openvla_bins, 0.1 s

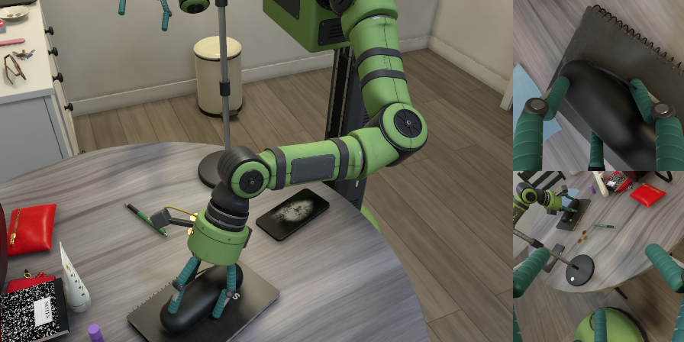R -239 -344 1054, 0 92 -38, -100 -1 -4, 102. L -101 207 762, -36 90 26, -32 -38 87, 70. Camera 682, 0 -78 -63

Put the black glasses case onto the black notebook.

128 128 128 128 128 128 255 128 128 128 127 128 128 229
